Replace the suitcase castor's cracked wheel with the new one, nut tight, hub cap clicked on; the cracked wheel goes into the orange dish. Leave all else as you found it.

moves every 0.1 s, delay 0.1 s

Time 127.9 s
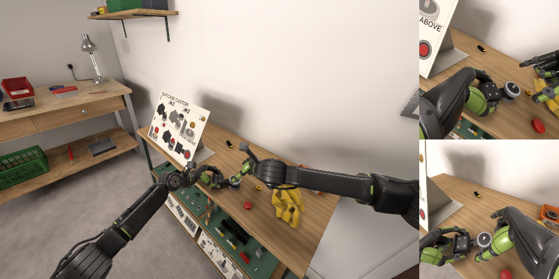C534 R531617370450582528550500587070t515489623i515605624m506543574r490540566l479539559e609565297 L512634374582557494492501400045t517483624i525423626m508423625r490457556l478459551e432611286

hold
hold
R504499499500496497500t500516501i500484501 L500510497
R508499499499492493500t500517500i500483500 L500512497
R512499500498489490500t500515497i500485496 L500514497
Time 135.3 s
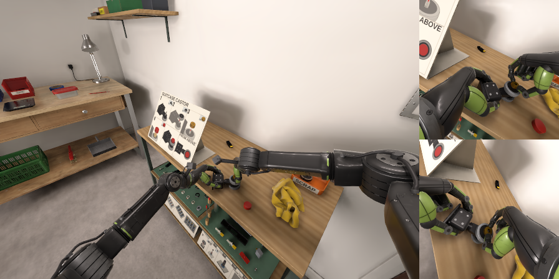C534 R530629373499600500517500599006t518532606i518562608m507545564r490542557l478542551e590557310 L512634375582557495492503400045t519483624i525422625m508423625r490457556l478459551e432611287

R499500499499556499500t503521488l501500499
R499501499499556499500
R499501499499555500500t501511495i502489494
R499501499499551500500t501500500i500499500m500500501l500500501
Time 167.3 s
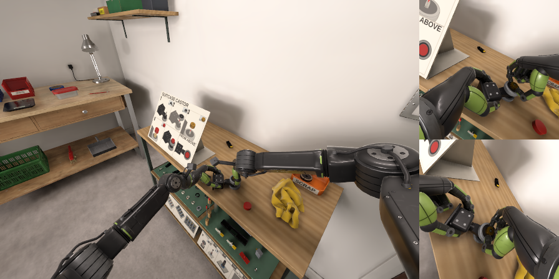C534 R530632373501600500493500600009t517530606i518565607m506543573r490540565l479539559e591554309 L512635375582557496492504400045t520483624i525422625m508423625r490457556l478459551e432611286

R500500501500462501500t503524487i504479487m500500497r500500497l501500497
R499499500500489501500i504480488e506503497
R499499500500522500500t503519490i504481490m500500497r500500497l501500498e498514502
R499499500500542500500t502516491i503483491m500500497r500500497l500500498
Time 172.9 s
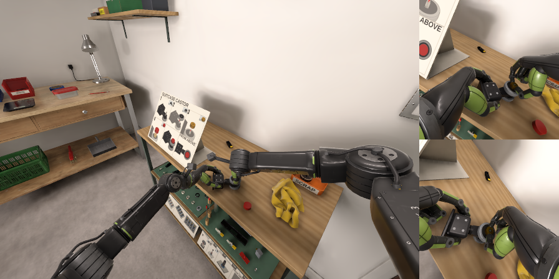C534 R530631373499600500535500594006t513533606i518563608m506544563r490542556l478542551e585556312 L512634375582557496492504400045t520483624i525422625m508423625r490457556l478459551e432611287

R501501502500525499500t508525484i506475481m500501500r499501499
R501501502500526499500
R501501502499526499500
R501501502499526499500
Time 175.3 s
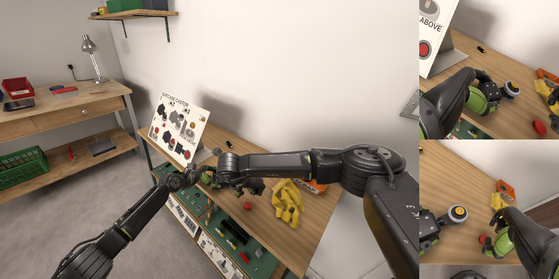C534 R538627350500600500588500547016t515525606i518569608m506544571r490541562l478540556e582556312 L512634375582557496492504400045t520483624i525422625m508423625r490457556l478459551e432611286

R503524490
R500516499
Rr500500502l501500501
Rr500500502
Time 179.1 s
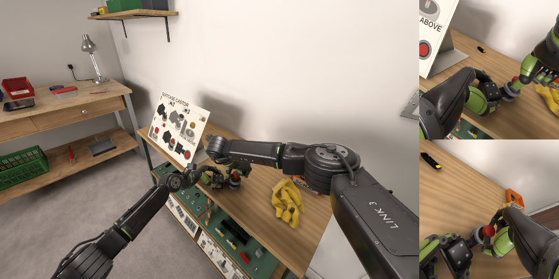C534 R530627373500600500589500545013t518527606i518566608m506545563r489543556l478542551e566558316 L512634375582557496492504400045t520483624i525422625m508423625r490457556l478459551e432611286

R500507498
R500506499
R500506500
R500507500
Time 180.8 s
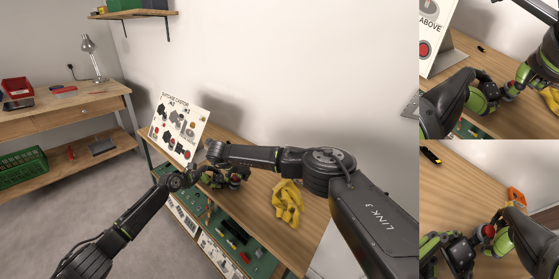C534 R530631372501600500589500545017t518524607i518568607m506545563r489543556l478542551e566560315 L512634374582558495492502400047t520483624i525421626m508421625r490457556l478459551e432611286

R503467486504501501500t498494500i499507500m500500506r500499505l500499503 Lt497518499i499484500m499484500r500502504l500500503
R507465473507501502500t499498500m500500506r500499503l501497504 L500498498t496515500r500501503l500501503
R511471462510501502500m500499505r500501505l501498505 Lt496508500i499493500m499493500r500502507l501502506
R512477457512501502500m500499504r500499505l500500503e533479490 Li499503499m499502500r500501504l500501504
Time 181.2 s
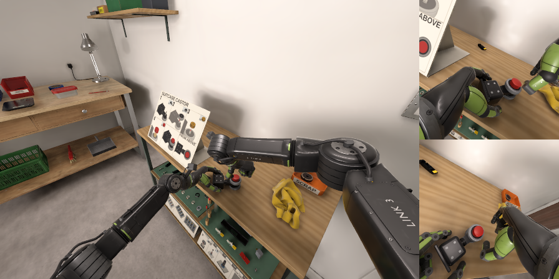C534 R532619366499600505590498544030t516516607i516578607m506544569r490541560l478540555e574553314 L512636373581558494492501400075t518498624i524407626m508408625r490459558l478459553e432611285

R512481454513501502500m500500503r500499505l500501503e526470489 Lt499497500l500500503
R512483455512501502500r500500502l501500502e519469489 L500497499t499498500i500502500r500500502l500500502
R510486462510501502500r500500501l501500501e512475491 L500485499r500500502
R507490471507501501500l501500501e507479493 L498473500r500500502
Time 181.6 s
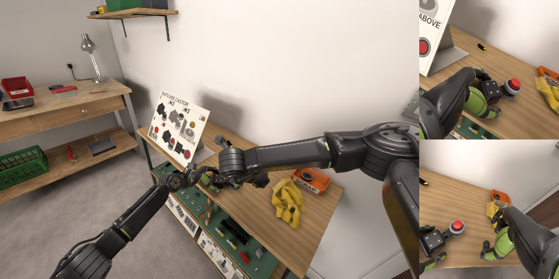C534 R537610349496597524590493543030t516516607i516578607m506544574r490540566l478539559e586541309 L512635373581558494492501400073t516497624i524410625m507410625r490460563l478460557e431611286

R504494483 L489464506r500500502l501500501
L478463511r500500502
R499499499500500500500 L469464517l500500501
L464472519
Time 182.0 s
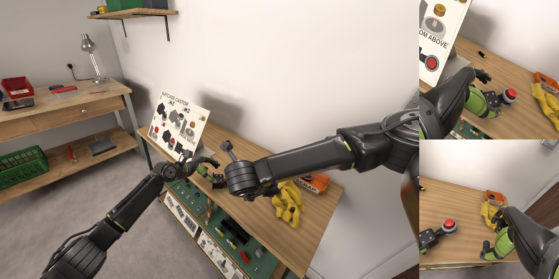C534 R539607341495595531591492542030t516516607i516578607m506544574r490540566l479539560e588536308 L508621376581558494492501400072t515497624i524409626m507410625r490460565l479460559e427606289

L467478517
R500499499 L474483513
L486490506
L496496501
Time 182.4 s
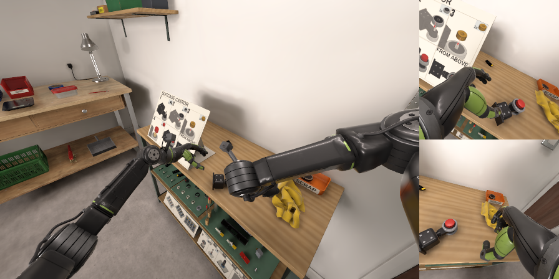C534 R539607341494595531590492542030t516516607i516578607m506544574r490540566l479539560e588536307 L494612383581558494492501400072t515497624i524409626m507410625r490460566l478461559e423600293

hold
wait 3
L501500499
hold
L500500499
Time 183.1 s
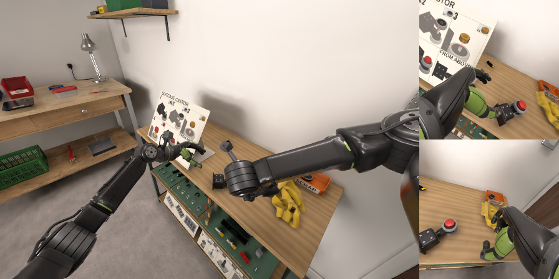C534 R539607341494595531590492542030t516516607i516578607m506544574r490540566l479539560e588536307 L493611384581558494492501400072t515497624i524409626m507410625r490460566l478461559e423599293

hold
L500499499
hold
hold
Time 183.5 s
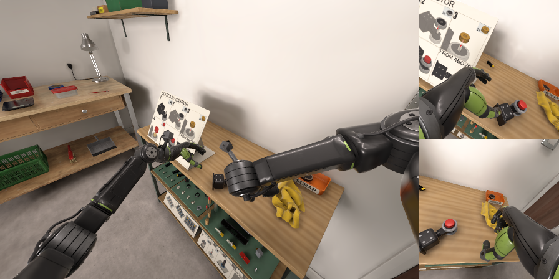C534 R539607341494595531590492542030t516516607i516578607m506544574r490540566l479539560e588536307 L493611384581558494492501400072t515497624i524409626m507410625r490460566l478461559e423599293

hold
hold
hold
hold
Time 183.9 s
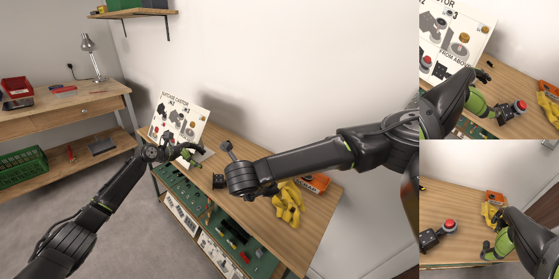C534 R539607341494595531590492542030t516516607i516578607m506544574r490540566l479539560e588536307 L493611384581558494492501400072t515497624i524409626m507410625r490460566l478461559e423599293

done
